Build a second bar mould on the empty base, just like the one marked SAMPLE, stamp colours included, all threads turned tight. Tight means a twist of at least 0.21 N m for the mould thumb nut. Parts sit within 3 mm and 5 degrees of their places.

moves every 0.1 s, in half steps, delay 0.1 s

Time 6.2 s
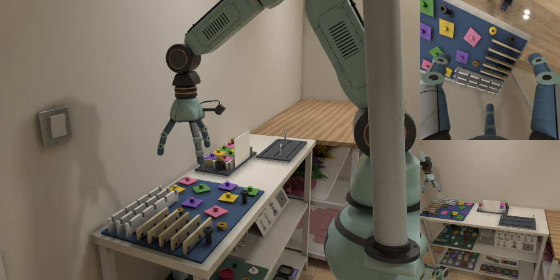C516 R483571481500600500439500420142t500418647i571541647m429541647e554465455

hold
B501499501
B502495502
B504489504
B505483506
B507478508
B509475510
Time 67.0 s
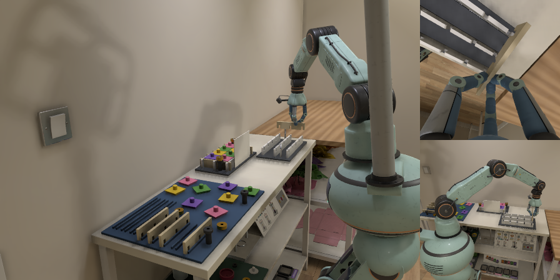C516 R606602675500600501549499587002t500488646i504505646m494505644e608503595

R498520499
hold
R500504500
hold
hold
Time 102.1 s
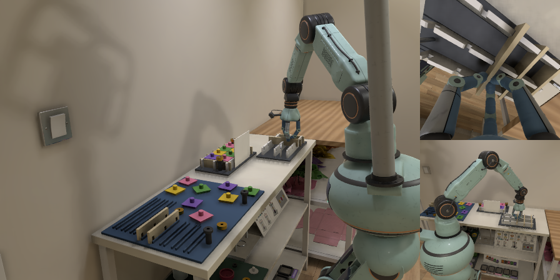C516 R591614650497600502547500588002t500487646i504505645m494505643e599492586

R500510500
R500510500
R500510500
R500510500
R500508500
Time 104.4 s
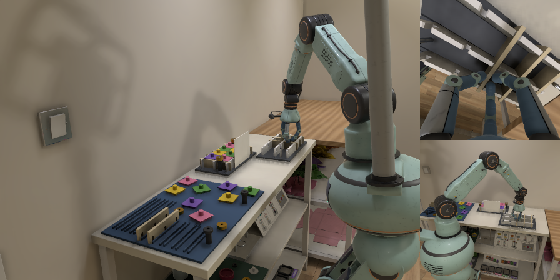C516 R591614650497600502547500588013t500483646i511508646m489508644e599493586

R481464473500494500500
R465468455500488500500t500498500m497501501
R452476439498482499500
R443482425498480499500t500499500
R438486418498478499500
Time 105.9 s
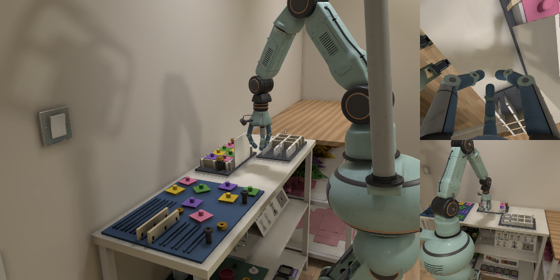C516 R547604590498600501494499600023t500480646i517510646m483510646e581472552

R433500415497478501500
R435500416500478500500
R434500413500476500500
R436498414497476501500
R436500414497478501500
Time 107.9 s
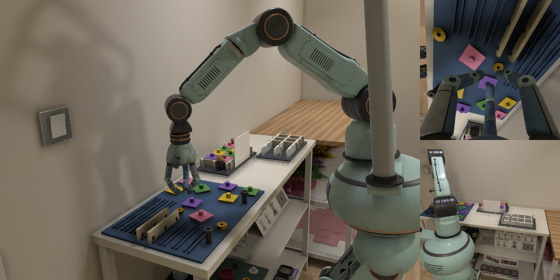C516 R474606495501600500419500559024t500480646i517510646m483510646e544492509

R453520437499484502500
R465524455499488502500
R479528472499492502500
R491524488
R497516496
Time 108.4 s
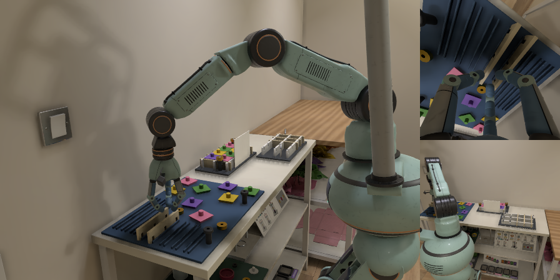C516 R464613482500600500413500549024t500480646i517510646m483510646e537505500

R500508500
R500504500
hold
hold
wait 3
R499506502500498500500
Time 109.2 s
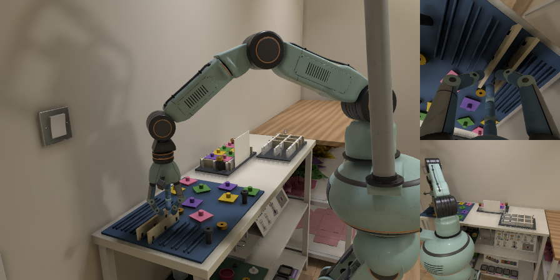C516 R464614481500600500413500549024t500480646i517510646m483510646e536507500

R499512502
R499518502
R502520501t500505500i496498500m504498500
R502518501
R500514500i496497500m504498500
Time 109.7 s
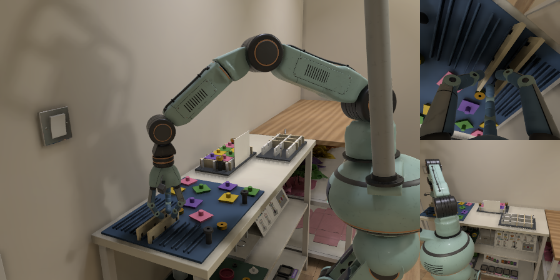C516 R464618482500600500412500548023t500481646i517510646m484510646e535509500

Rt500505500i496497500m504497500
Rt500505500i496497500m504497500
Rt500499500i496497500m504497500
Rt500499500i495497500m499500500
Ri494496499
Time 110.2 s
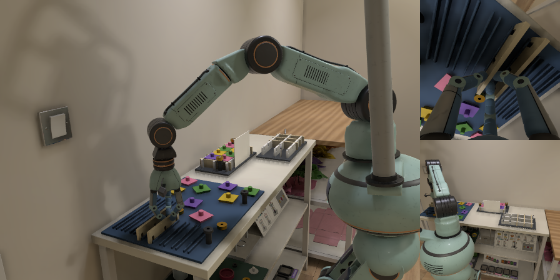C516 R464620482500600500412500548012t500486647i512507647m489507647e535510500

Ri494496499
Rt500502499i496497499m501499500
Rt500513494i485491490m516491491
Rt500524486i473484477m529484479
Rt500531479i467479465m534480468
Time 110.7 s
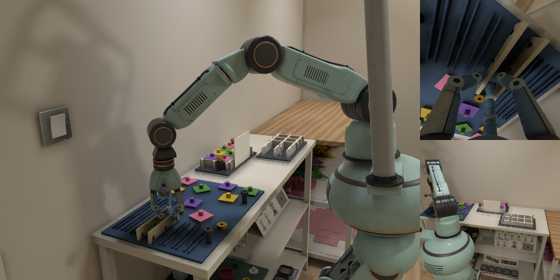C516 R464620482500600500412500548007t500485647i505505647m490506646e535510500

Rm531481470
R500494500
R500486500
R500474500
R501466503
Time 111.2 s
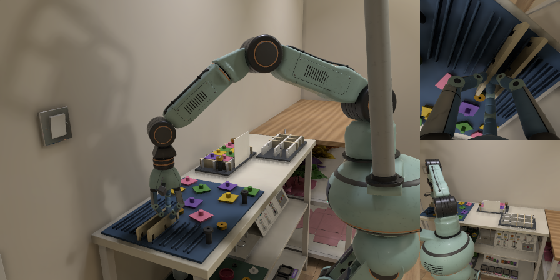C516 R464618482500600500412500548002t500487646i504505645m494505644e535509500

R509456512500504500500
R519450527500508500500
R536452547500514500500
R549458564501520498500
R558464576501522498500
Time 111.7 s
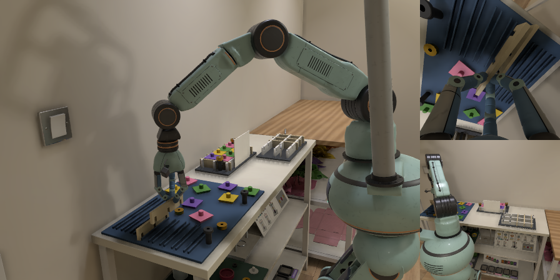C516 R469607488499600500415499553002t500487646i504505645m494505644e541498504

R563470583501524498500
R565474584500524500500
R565478584500524500500
R565478584501526498500
R565478584499526497500
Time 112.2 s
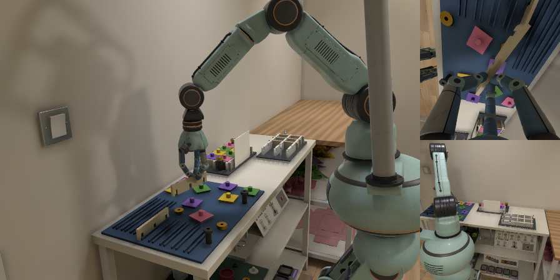C516 R486599510499600500429499571002t500487646i504505645m494505644e554481515

R564478586499524497500
R564478586501524498500
R563478583503524499500
R563478583501526498500
R565480584501526498500
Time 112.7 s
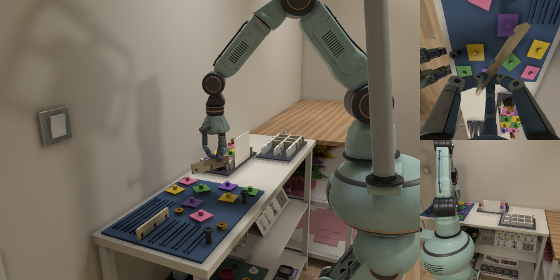C516 R504593533499600500448500585002t500487646i504505645m494505644e567471525

R563480583501524498500
R564480586501524498500
R564482586501524498500
R565482584501524498500
R564482586503526499500
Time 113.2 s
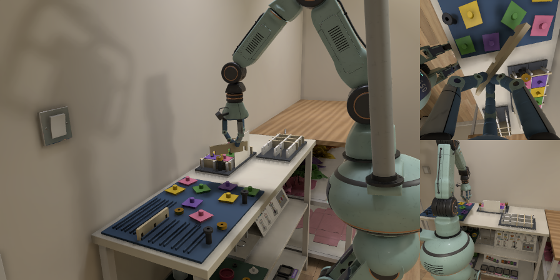C516 R522587556500600499469500595002t500487646i504505645m494505644e580465532

R566484587503526499500i469479467
R564486586501524498500
R564488586501524498500
R564490586501524498500
R566492587501526498500
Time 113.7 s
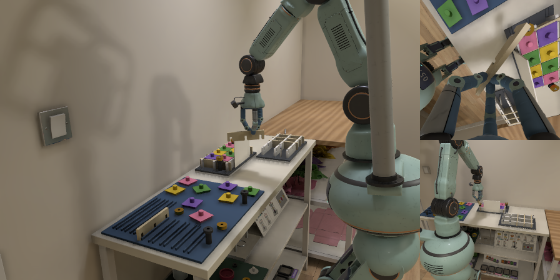C516 R541583580500600500493500600002t500487646i504505645m494505644e589463537

R566494587503526499500
R566496587503524499500
R564500586501524498500
R563504588501526498500
R563508588501526498500
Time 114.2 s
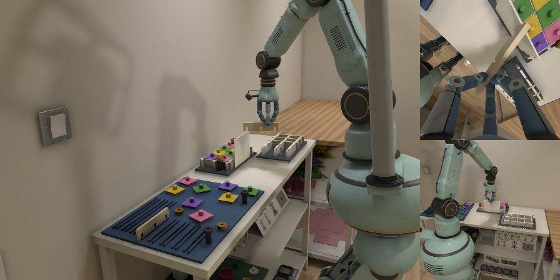C516 R559582604499600500517500599002t500487646i504505645m494505644e593464545

R566516587501524498500
R564524586503524499500
R560536581503522499500
R555548574501520498500
R543560558501516498500
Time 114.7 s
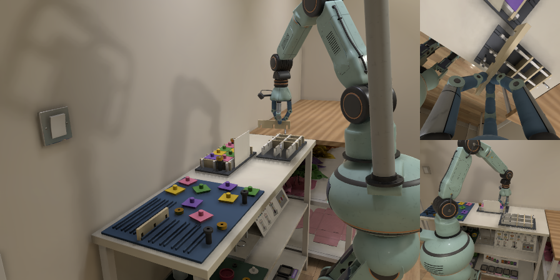C516 R577587627500600500540500592002t500487646i504505645m494505644e596471561

R529566542503512499500
R515560522503508499500
R506548510
R503534504
R500520500
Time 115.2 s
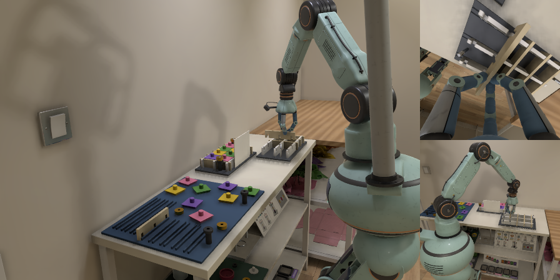C516 R585603637500600500549500587002t500487646i504505645m494505644e596481574

R498510499
R498504499
R500502500
hold
hold
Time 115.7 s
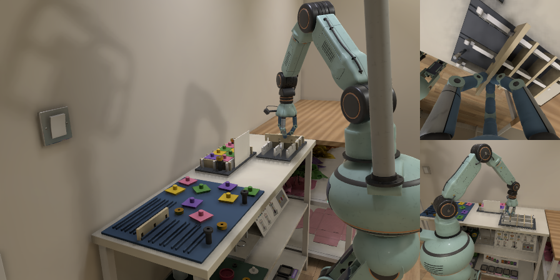C516 R585606637500600500549499587002t500487646i504505645m494505644e596482576

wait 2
R500502500
R500504500501498503500
R500506500500496504500
R501508503500494504500
R501510503501496503500
R500512500
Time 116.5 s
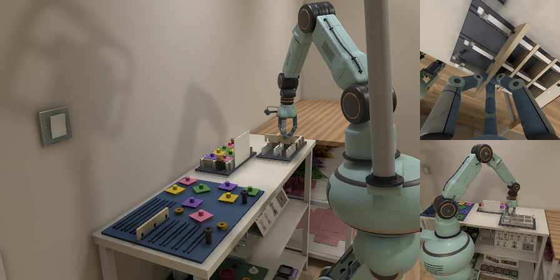C516 R585607637498600501546500589002t500487646i504505645m494505644e596483577

R499512497
R500510500
R500510500
R500510500
R500510500
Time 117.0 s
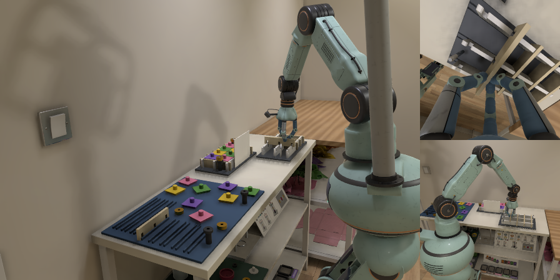C516 R585610637498600501546500589002t500487646i504505645m494505644e596485578

R500510500
R500510500
R500510500
R500510500
R500510500
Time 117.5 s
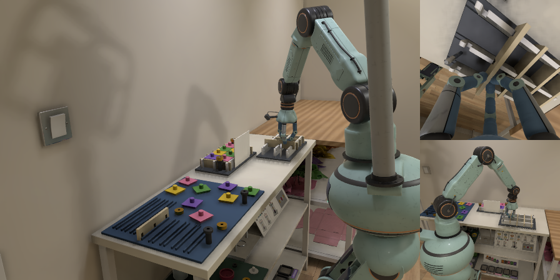C516 R585613637498600501546500589002t500487646i504505645m494505644e595486579

R500510500
R500510500
R500510500
R500510500
R500510500
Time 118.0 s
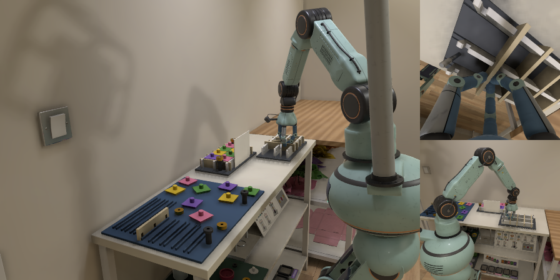C516 R585616637498600501546500589002t500487646i504505645m494505644e595488581

R500510500
R500508500
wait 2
R500502500t500517491i481487484m519488486
R500500500t500502499i498499499m502499499
Rt500498500i501501500m499501500
Rt500496500i503502500m497502500
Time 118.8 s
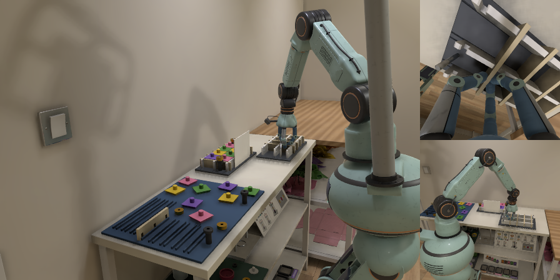C516 R584618637498600501546500589003t500486646i504505646m493505645e595489582

R500500500t500496499i504501499m497502499
R500498500
R500496500t500499500m498501500
R500496500t500502500
hold
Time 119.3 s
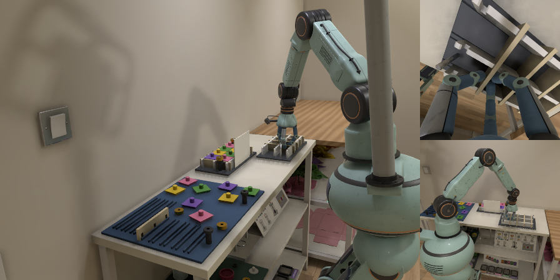C516 R584617637498600501546500589012t500482645i508507645m490507644e595489581

Rt500501500i506503501m497501501
Rt500499501i506502501m496501502
hold
hold
R500492500i503501501
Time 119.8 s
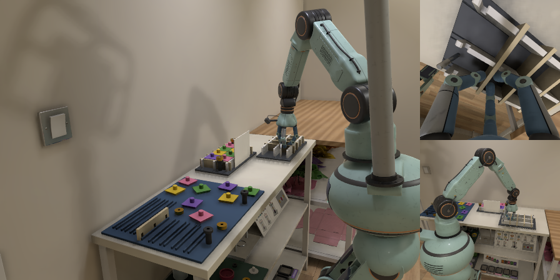C516 R584617637498600501546500589016t500482646i512509645m487508645e595488581

R500482500t500498500i505502501m496502501
R499466497500498500500
R493454492i502501500
R480450478500494500500i501500500
R465454460500488500500m499500500
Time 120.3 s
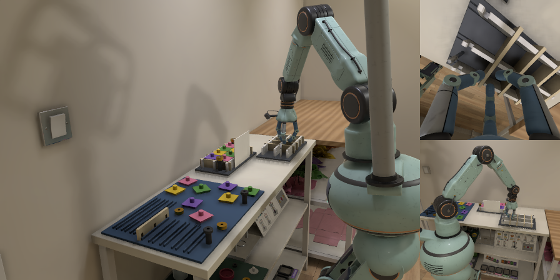C516 R584610636497600501545500589023t500480646i517511646m484510647e595484577

R450462442500482500500
R440472427498478499500
R432484421498476499500
R430492420500476500500
R429498417499476502500
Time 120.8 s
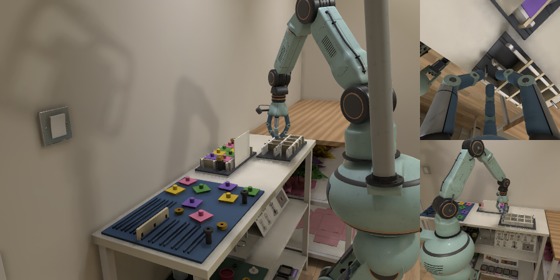C516 R570601620498600501529500596024t500480646i517510646m483510647e590475564

R431502418497476501500
R431504418498476499500
R429504417500476500500
R430504415497476501500
R431504418497476501500
